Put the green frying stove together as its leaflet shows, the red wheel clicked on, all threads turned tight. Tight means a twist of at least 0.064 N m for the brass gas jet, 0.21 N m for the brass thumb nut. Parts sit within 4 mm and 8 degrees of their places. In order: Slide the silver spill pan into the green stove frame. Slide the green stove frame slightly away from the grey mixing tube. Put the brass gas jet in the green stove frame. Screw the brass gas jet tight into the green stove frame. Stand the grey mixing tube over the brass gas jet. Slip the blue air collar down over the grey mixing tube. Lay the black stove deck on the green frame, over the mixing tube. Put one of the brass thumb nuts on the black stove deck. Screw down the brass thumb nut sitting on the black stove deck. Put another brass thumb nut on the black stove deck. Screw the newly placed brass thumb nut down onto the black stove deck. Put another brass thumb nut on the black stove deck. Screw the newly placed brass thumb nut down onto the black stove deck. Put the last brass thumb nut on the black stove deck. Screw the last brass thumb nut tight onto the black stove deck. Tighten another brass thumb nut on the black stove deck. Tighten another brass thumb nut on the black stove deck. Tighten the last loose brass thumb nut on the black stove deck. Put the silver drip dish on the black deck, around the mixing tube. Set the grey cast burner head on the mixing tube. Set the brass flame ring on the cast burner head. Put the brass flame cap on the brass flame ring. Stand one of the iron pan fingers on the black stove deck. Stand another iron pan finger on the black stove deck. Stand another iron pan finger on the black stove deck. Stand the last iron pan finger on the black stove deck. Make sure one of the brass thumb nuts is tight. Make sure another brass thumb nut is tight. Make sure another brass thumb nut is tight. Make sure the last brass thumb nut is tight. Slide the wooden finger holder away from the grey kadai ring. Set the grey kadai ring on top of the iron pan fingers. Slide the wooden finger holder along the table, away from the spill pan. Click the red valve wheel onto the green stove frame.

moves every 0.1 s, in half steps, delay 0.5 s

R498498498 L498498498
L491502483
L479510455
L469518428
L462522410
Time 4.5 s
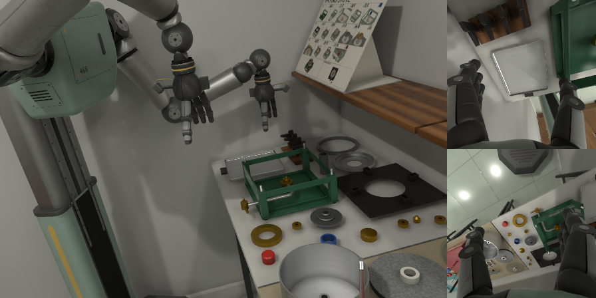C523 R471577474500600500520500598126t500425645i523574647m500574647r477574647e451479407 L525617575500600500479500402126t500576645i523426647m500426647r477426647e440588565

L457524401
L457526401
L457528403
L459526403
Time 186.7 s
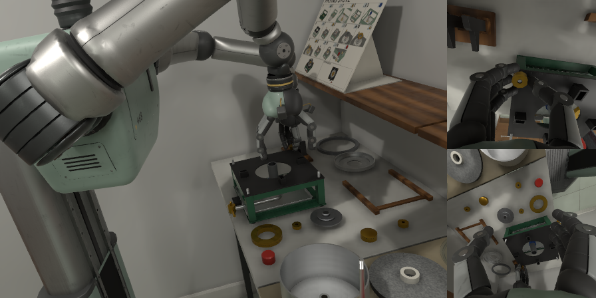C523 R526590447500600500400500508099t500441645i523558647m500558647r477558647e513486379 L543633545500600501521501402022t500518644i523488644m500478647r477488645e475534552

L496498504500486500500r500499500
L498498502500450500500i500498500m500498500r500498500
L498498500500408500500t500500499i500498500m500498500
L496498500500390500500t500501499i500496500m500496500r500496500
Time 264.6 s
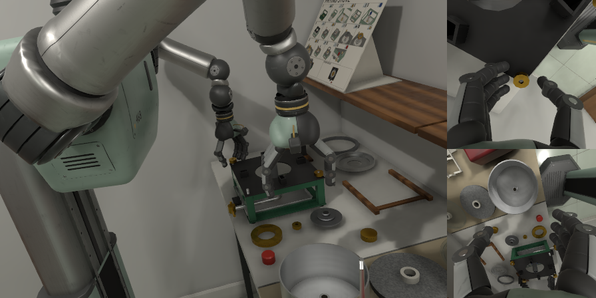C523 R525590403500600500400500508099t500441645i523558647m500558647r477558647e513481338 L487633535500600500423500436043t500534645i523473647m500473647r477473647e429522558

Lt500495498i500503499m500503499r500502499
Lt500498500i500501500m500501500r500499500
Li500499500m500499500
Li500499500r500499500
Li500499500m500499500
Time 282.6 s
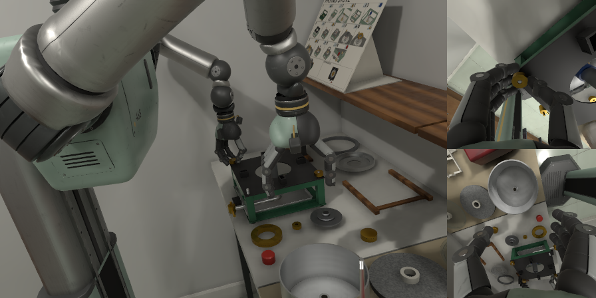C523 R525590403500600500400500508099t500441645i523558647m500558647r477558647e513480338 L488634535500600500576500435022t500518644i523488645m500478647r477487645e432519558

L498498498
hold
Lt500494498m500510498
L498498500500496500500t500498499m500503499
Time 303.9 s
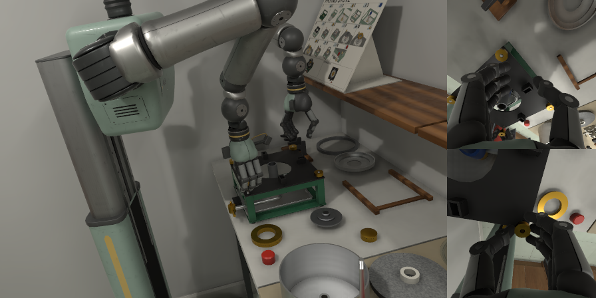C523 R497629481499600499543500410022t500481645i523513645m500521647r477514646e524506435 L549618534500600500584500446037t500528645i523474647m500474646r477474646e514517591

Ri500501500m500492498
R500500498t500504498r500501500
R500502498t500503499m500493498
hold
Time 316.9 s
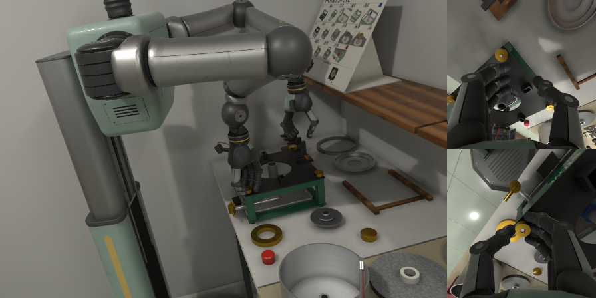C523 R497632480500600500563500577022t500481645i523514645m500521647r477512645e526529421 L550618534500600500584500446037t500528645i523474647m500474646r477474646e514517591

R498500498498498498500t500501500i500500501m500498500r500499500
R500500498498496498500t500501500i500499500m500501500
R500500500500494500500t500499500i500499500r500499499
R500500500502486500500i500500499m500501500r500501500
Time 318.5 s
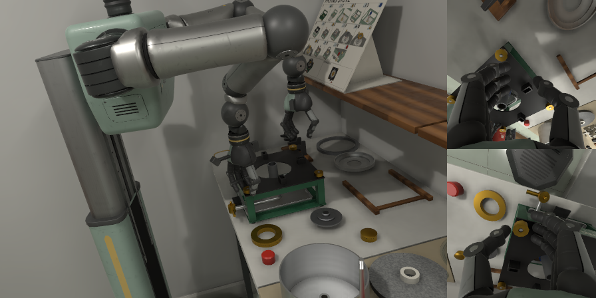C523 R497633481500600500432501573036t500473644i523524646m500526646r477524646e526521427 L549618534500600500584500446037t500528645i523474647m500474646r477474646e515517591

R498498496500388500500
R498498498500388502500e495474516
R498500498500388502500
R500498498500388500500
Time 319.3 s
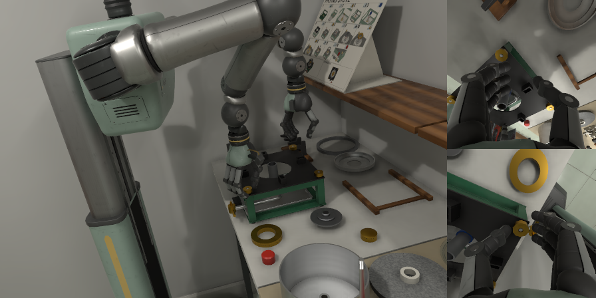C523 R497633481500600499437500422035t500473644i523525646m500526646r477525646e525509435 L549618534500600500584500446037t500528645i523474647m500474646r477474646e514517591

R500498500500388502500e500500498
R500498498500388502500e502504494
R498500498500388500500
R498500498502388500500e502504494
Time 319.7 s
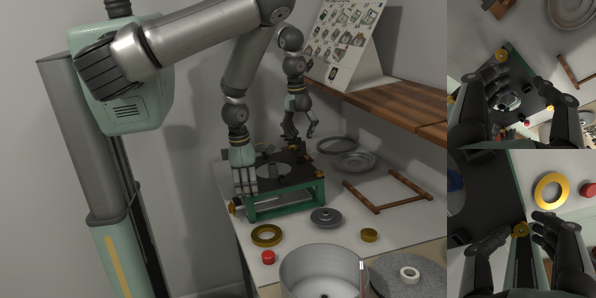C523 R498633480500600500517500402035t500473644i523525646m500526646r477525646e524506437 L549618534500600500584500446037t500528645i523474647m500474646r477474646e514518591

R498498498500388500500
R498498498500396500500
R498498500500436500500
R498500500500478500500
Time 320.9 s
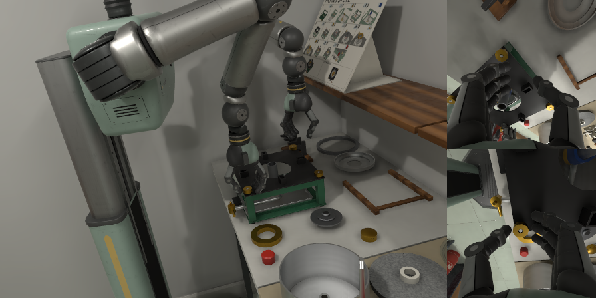C523 R498633481500600499599500517034t500473644i523525646m500526646r477525646e523504440 L550618534500600500584500446037t500528645i523474647m500474646r477474646e515517591

R496498498500556500500i500496500
R496500498500592500500t500501500i500499500m500497499r500501500
R498500498500608500500t500504498i500499499m500493498r500499499
R500500500500610500500t500509496i500497498m500491497r500497498
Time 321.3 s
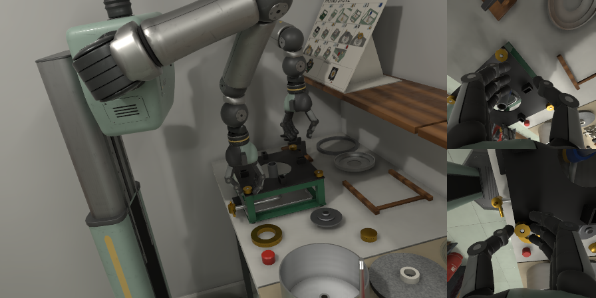C523 R497633481500600500599500511025t500478644i523521646m500521647r477519646e523504439 L550618534500600500584500446037t500528645i523474647m500474646r477474646e514517591

R500500500500610500500t500511496i500496499m500491498
R500500500500612500500i500496499m500490498r500496499
R500498500498612498500
R500498498498610498500i500498500m500489497r500498500e503518488
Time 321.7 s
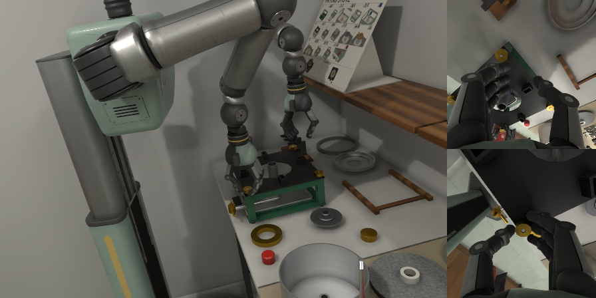C523 R497633481500600500588500453024t500480645i523518646m500522647r477517646e525508435 L549618534500600500584500446037t500528645i523474647m500474646r477474646e514517591

R500500498500610498500i500498500r500498500
R500500496500612500500t500509497m500488497
R500498496500612500500t500510497
R498500496500612498500e501524484
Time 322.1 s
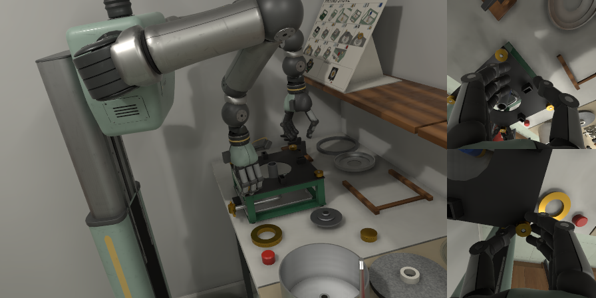C523 R497633481500600500524500403022t500483644i523514645m500522647r477513644e526515431 L549618534500600500584500446037t500528645i523474647m500474646r477474646e514517591

R498500496500610498500
R498500496500610500500
R496500496500612500500e501522482
R496500496500610498500t500509497
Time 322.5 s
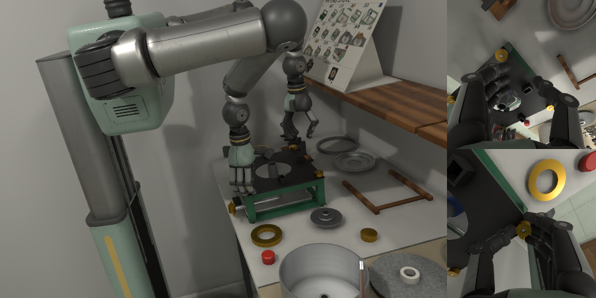C523 R498633481500600500443500418022t500482644i523512645m500522647r477512644e526520427 L550618534500600500584500446037t500528645i523474647m500474646r477474646e515517591

R496500496500610498500t500508497
R496500496500610500500m500489497e497520488
R494500496500612500500
R494500496500612498500i500501500
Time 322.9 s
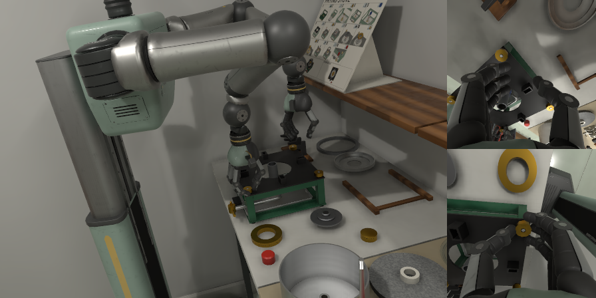C523 R498633481500600500401500487022t500483644i523512645m500522647r477511644e526525423 L550618534500600500584500446037t500528645i523474647m500474646r477474646e514517591

R494500498500610498500e500502500
R494500498500612500500e500490504
R494500498500610500500
R496500498500612500500e498508496
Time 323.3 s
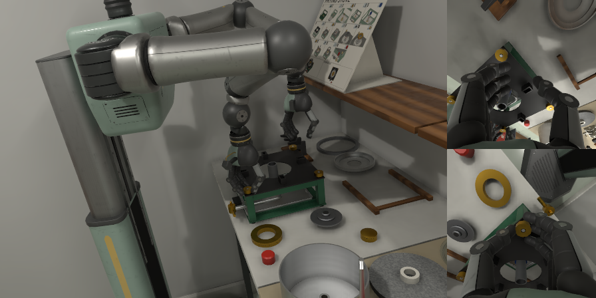C523 R498633480500600500418500557022t500482644i523512645m500522647r477511644e526528421 L549618534500600500584500446037t500528645i523474647m500474646r477474646e514517591

R496500500500610500500e500492504
R496500500498604498500
R496500500498564498500
R498500498500522500500
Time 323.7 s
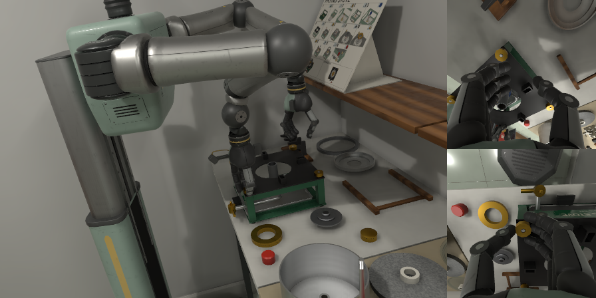C523 R498633480500600500488500599022t500482644i523513645m500522647r477511644e526529421 L549618534500600500584500446037t500528645i523474647m500474646r477474646e514517591

R498500498
hold
Rt500506498m500491498
R498500500500498500500t500502499m500497499
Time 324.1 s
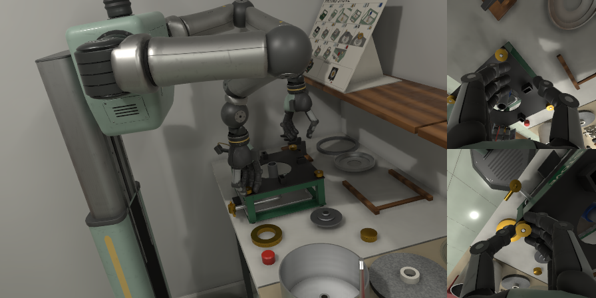C523 R497633480500600499563500578022t500482644i523513645m500522647r477511644e526531421 L549618534500600500584500446037t500528645i523474647m500474646r477474646e514517591

R500500502500496500500t500499500m500501500e502494500
R500500502500494500500i500501500r500501500e502490502
R500500502500488500500t500499500i500502500m500501500r500502500e500496502
R500500502500450500500m500502500
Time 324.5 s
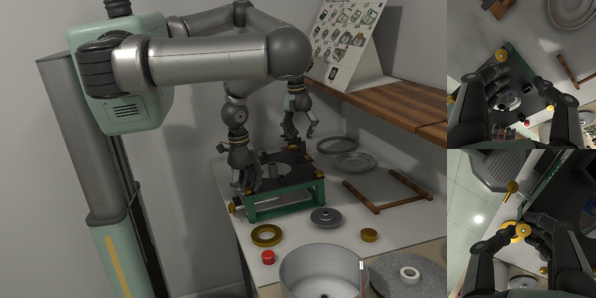C523 R497633480500600500564500577022t500482644i523513645m500522647r477511644e526531421 L549618534500600500584500446037t500528645i523474647m500474646r477474646e515517591

R500500500500410500500t500498500i500504500m500504500r500504500
R500500500502392500500t500494500i500508501m500507500r500509501e501476508 Le502500498
R498498500502388500500t500493500i500509502m500507500r500510502
R498498498500388500500t500494500r500509502
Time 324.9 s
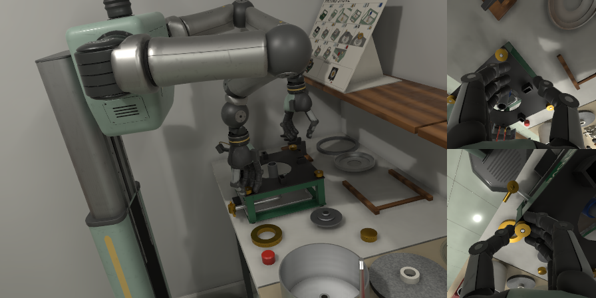C523 R497633481500600500559500580025t500480645i523513645m500523647r477512644e526530422 L549618534500600500584500446037t500528645i523474647m500474646r477474646e515517591

R498498498500388500500t500497500i500505501m500500499e501480512
R498500498500388502500t500499500m500497500
R498500496500388502500t500501500m500496500r500502500e499476512
R496498498500388500500i500501500
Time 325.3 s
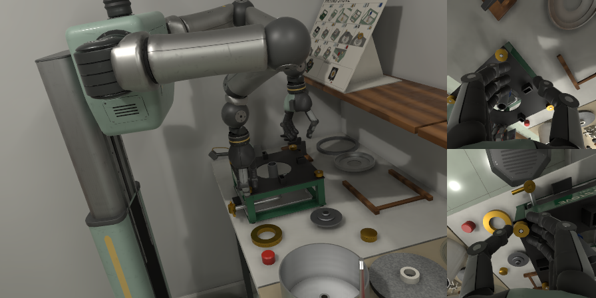C523 R497633481500600500488500599035t500475645i523520646m500528647r477519645e526525424 L550618534500600500584500446037t500528645i523474647m500474646r477474646e515517591

R498498498502390500500m500498500
R498498498502388500500e497472514
R498498496500388500500
R498498498500388500500
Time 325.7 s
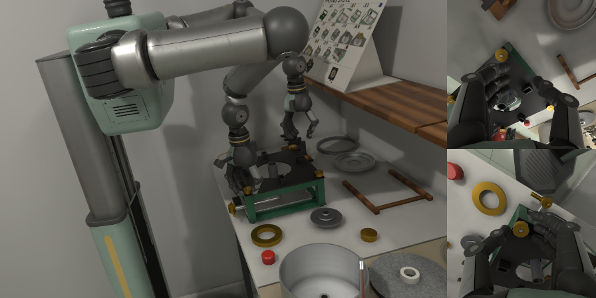C523 R497633481500600500417500556037t500472645i523524647m500527647r477524646e526521427 L549618534500600500584500446037t500528645i523474647m500474646r477474646e514517591

R498500498500388502500
R500498498500388500500e495472518
R500498498502388500500
R498498498502388500500
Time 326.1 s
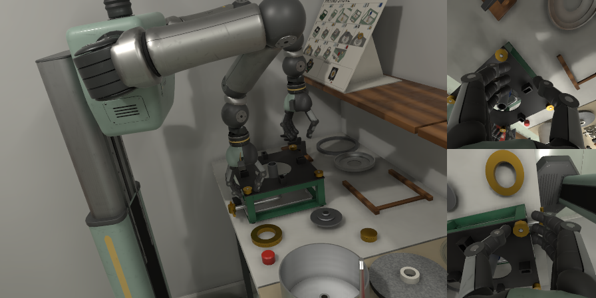C523 R497633481500600500401500486035t500473645i523525647m500526647r477525646e526516429 L550618534500600500584500446037t500528645i523474647m500474646r477474646e514517591

R498500498500388500500
R500498498500388500500
R498498498500390502500e498496502
R498498500500390502500
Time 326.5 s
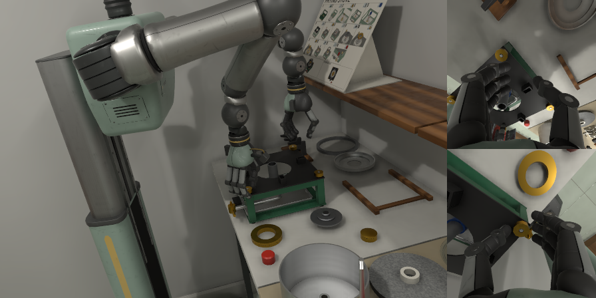C523 R498633481500600500446500416035t500473645i523525647m500526647r477525646e525511433 L550618534500600500584500446037t500528645i523474647m500474646r477474646e514517591

R500500500502388500500e500502498
R500500498502388500500e502504494
R498498498500388500500
R498498500500388500500
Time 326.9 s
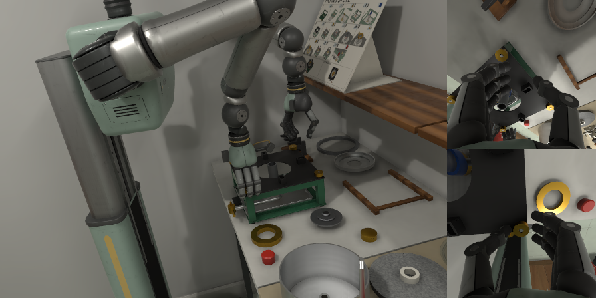C523 R497633480500600500538500407035t500473645i523525647m500526647r477525646e524506437 L549618534500600500584500446037t500528645i523474647m500474646r477474646e515517591

R496500500500396500500
R498498498502434500500
hold
R498500496500498500500
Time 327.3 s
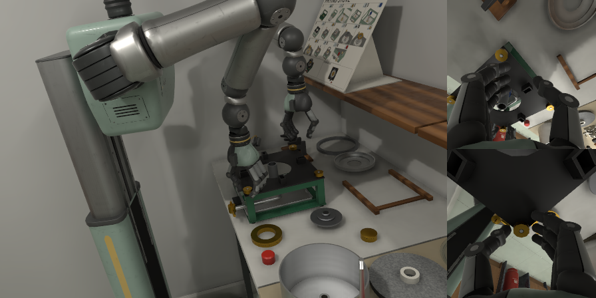C523 R498633481500600500594500467035t500473645i523525647m500526647r477525646e523505438 L550618534500600500584500446037t500528645i523474647m500474646r477474646e515517591

hold
Rt500502500i500498500m500498500r500499500
R496498500500502500500t500505500i500495500m500495500r500495500
R494498498500504500500m500495500
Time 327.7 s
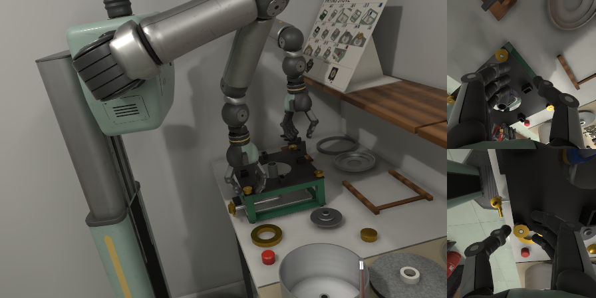C523 R498633481500600500599500517035t500473645i523525647m500526647r477525646e522502441 L549618534500600500584500446037t500528645i523474647m500474646r477474646e515517591

R494498496500506500500t500505500i500495500m500495500
R496500496500506500500t500505500i500495500m500495500r500495500
R496500498500510500500t500505500i500495500m500499500r500495500
R496498498500520500500t500502500i500499500m500498499r500499500
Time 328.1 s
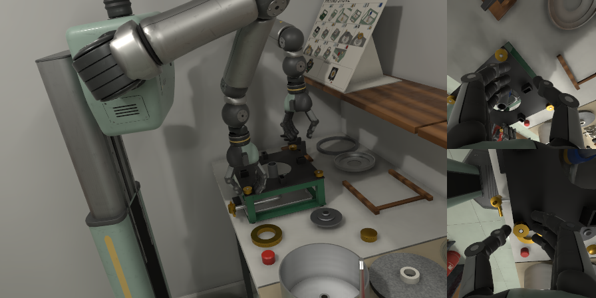C523 R498633481500600500599500516032t500474645i523523647m500524647r477524646e522502441 L549618534500600500584500446037t500528645i523474647m500474646r477474646e515517591

R496498498500554500500t500504498i500499499m500496498r500500499
R498500500500592500500t500508497i500497499m500492498r500498499
R500500498500608500500t500511495i500495498m500489497r500496498
R498500498500610498500t500510496e507522482
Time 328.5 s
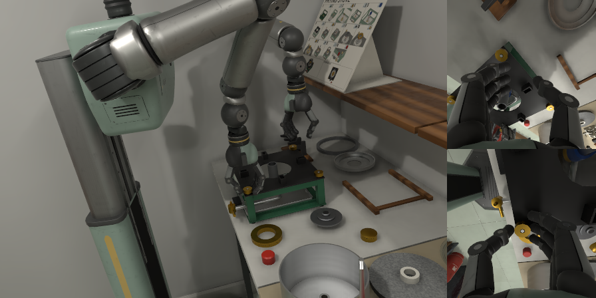C523 R497633481500600500599500510025t500479645i523518647m500522647r477518646e523503441 L550618534500600500584500446037t500528645i523474647m500474646r477474646e515517591

R498500498498610498500t500510497i500496499m500488497r500496499
R498498498498612500500
R498498498500612500500
R498500496500610500500i500499500m500487497e505522478
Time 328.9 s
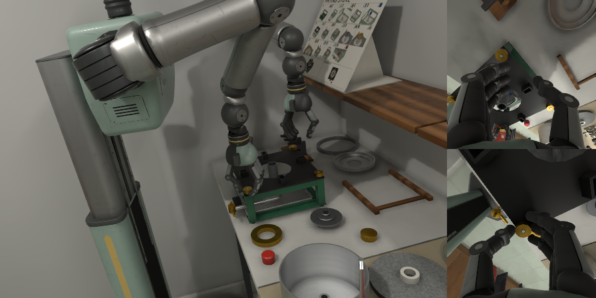C523 R497633481499600500588501453023t500482644i523515646m500522647r477516645e524507436 L550618534500600500584500446037t500528645i523474647m500474646r477474646e515517591

R496500496500610500500m500486496r500499500
R496500496500612500500
R496500496500610500500
R496500498500612500500t500509497m500488497e501522486
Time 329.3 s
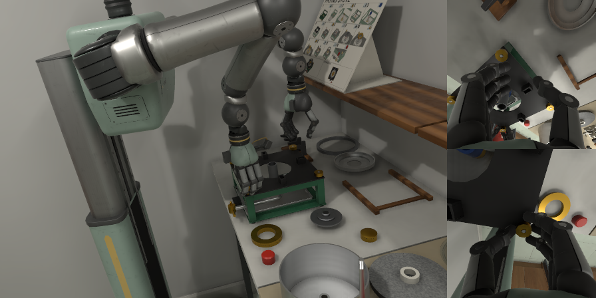C523 R498633482500600500524500403022t500483644i523511645m500523647r477513644e525513433 L550619534500600500584500446037t500528645i523474647m500474646r477474646e515517591

R494500498500612500500t500508497
R494500498500610500500r500501501
R494500498500612500500
R494500498500612500500i500501500
